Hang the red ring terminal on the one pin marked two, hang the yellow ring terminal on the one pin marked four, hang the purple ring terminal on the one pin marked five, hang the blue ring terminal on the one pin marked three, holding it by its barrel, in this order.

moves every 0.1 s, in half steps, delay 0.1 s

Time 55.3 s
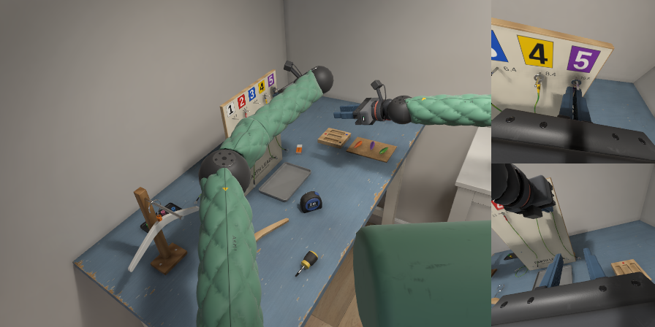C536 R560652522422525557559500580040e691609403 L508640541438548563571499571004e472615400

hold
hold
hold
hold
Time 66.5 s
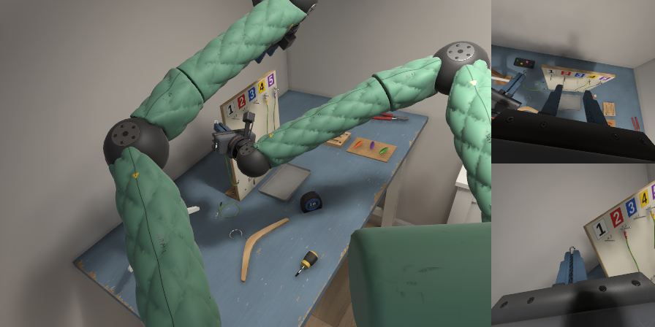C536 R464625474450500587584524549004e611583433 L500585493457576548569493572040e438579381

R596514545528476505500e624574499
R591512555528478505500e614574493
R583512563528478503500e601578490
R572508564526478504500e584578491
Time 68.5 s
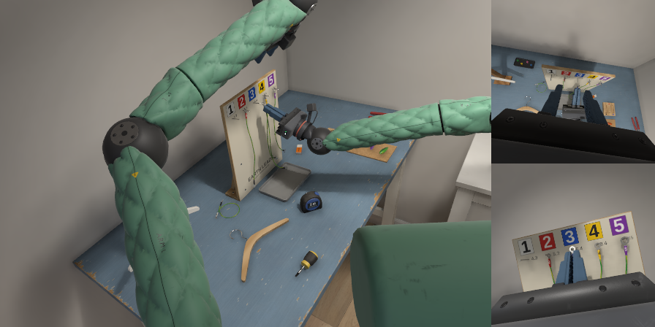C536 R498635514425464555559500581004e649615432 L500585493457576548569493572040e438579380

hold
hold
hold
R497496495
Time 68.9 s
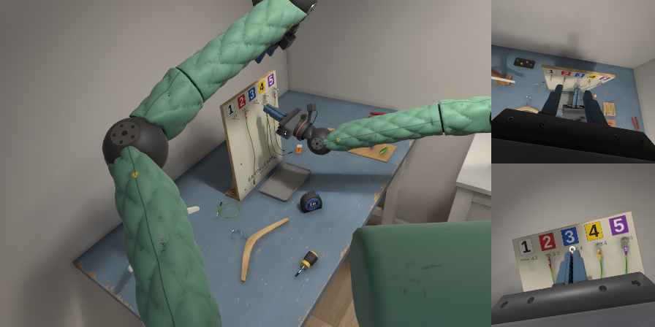C536 R498635514425464555559500581004e649615432 L500584493457576548569493572040e438579380

hold
hold
hold
hold
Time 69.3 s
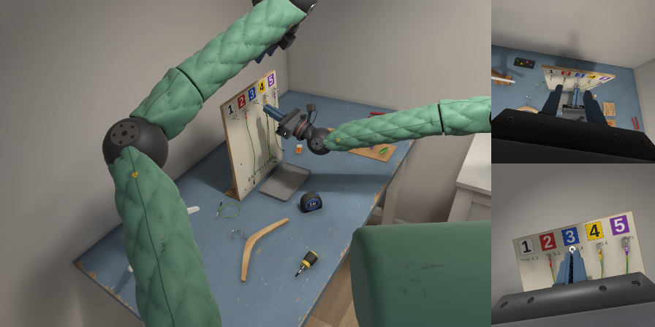C536 R498635514425464555559500581004e649615432 L500584493457576548569493572040e438579380

hold
hold
hold
hold
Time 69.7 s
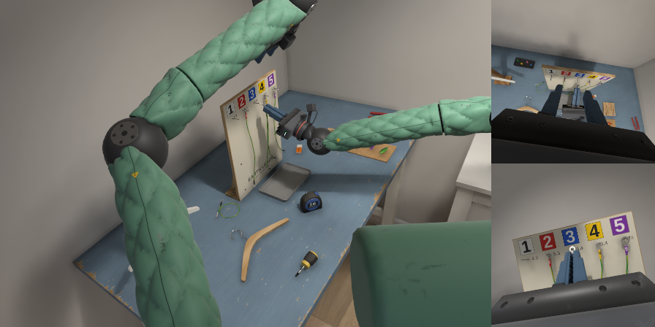C536 R498635514425464555559500581004e649615432 L500585493457576548569493572040e438579380

hold
hold
hold
hold
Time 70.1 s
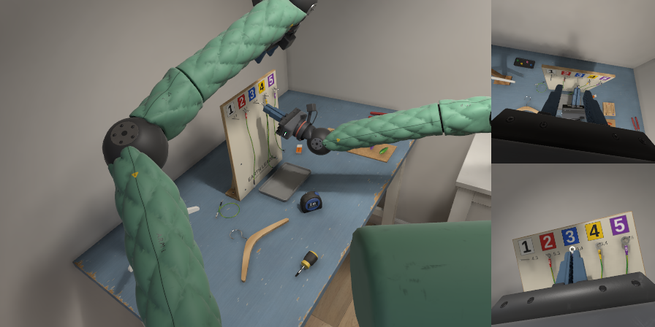C536 R498635514425464555559500581004e649615432 L500585493457576548569493572040e438579380

R493496498
R489494497
R485496500
R488496501
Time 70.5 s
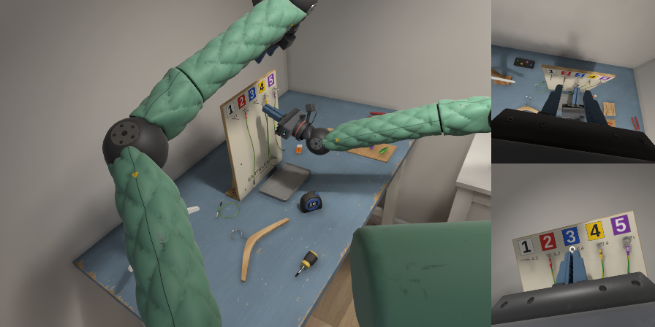C536 R497635514425464555559500581004e648615433 L500584493457576548569493572040e438579380

R488498503
R487498505
R487500505
R487498505
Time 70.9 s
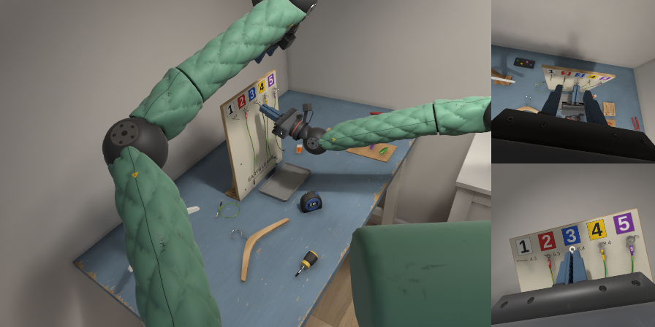C536 R494635515425464555559500581004e645615434 L500584493457576548569493572040e438579380

R487498505
R486498504
R492498500
hold
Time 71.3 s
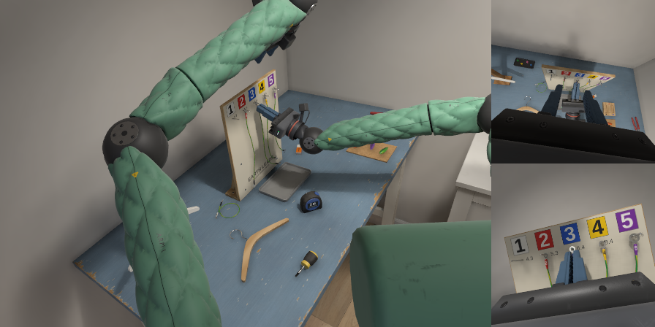C536 R492636517425464555559500581004e642616435 L500585493457576548569493572040e438579380

hold
hold
hold
hold
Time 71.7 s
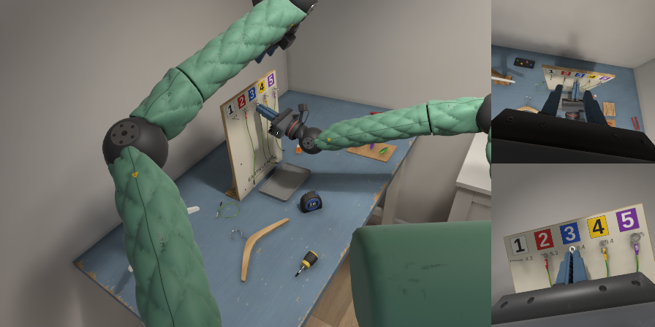C536 R492636517425464555559500581004e642616435 L500584493457576548569493572040e438579380

hold
hold
R499496496500500500518
hold
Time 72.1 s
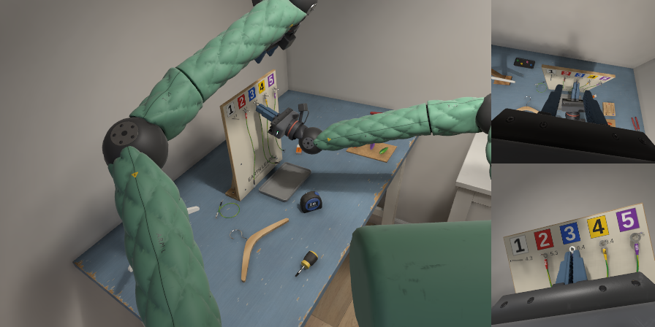C536 R492636517425464555559500581004e642616435 L500585493457576548569493572040e438579380

hold
hold
R499496496500500500510
R510498489
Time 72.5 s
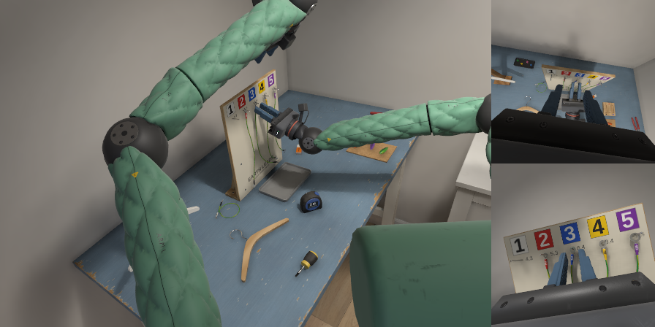C536 R492636517425464555559500581031e642616435 L500584493457576548569493572040e438579380

R522500480500500500510e510506497
R538504470497500495500e528496489
R546508461490500486509e543486481
R548508461484500477500e551470472
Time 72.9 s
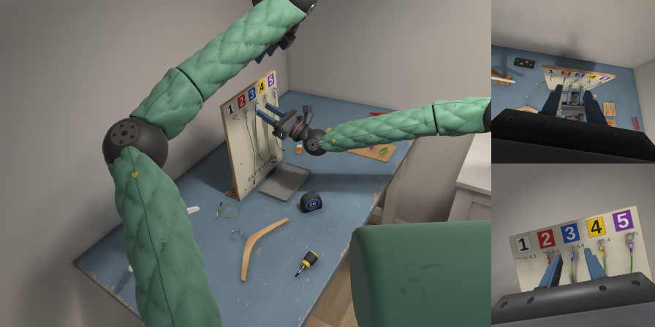C536 R496637514424465555559501581042e647615433 L500585493457576548569493572040e438579381

R540502465480500472510
R534494471477500469500
R532484473477500467509
R530480472477500467500e520422464
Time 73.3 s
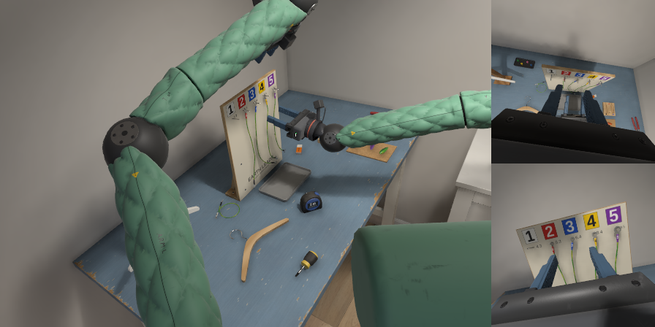C536 R506638507420490559559501580069e660599423 L500584493457576548569493572040e437579380

R528480472479500468500e511422464
R526482475481498474500
R524482479484498479500
R520484482488500485500
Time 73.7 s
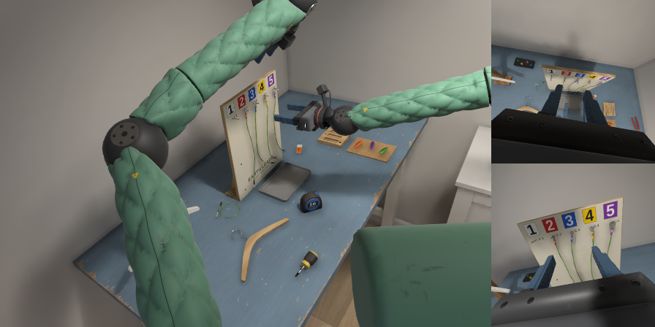C536 R512635502420515558559501581070e663581414 L500584493457576548569493572040e438579380

R517486485493502489500
R512488489496502493500
hold
hold
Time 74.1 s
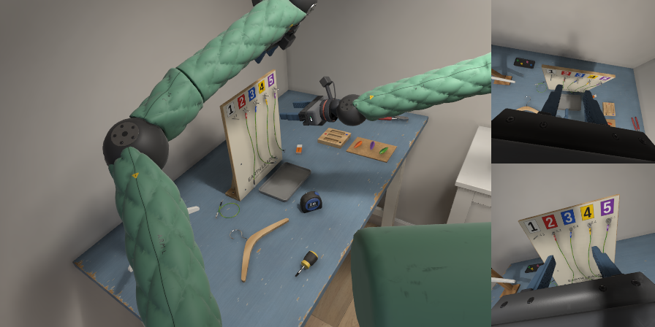C536 R515633499422522558560501580070e662573410 L500584493457576548569493572040e438579381

hold
hold
hold
hold
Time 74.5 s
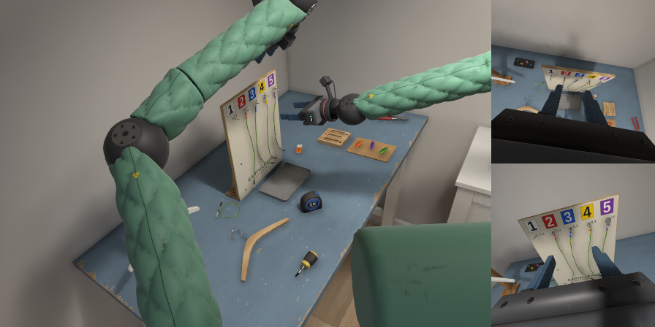C536 R516633500422523558560501580070e661572409 L500585493457576548569493572040e438579381

R497494495
hold
hold
hold
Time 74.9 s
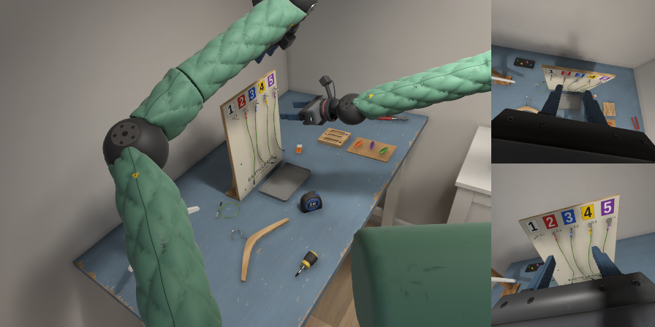C536 R515632499422523558560501580070e661572409 L500584493457576548569493572040e438579380

hold
hold
hold
hold
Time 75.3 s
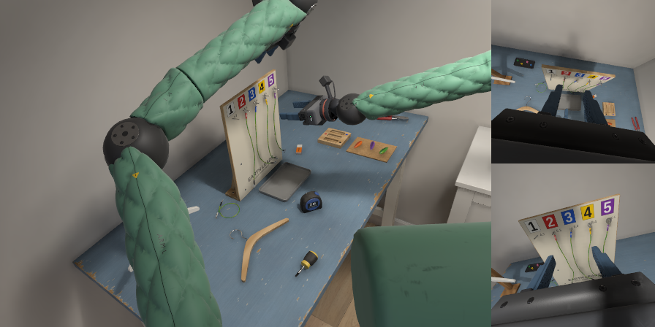C536 R515632499422523558560501580070e661572409 L500585493457576548569493572040e438579380

hold
hold
hold
hold
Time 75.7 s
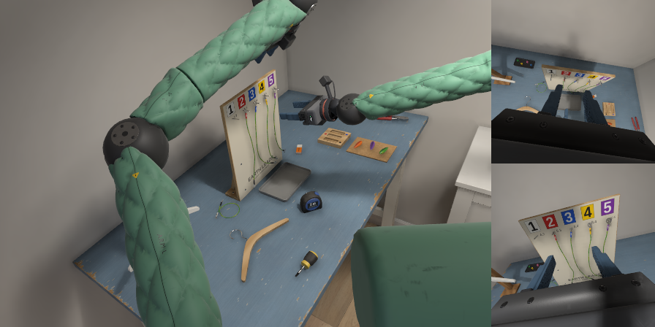C536 R515632499422523558560501580070e661572409 L500584493457576548569493572040e438579380

done
